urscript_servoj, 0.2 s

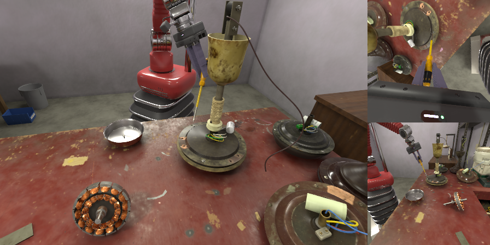R joints -41 15 100 28 54 -131, 397 460 234, -8 44 -89, -41 -83 -37, 23. Camera 1030 728 479, -73 -39 -57, -50 87 4
servoj([-0.7071, 0.2641, 1.7446, 0.4954, 0.9470, -2.2827])
rq_move(210)

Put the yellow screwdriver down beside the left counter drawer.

servoj([-0.7034, 0.2485, 1.7572, 0.4997, 0.9500, -2.2825])
rq_move(254)
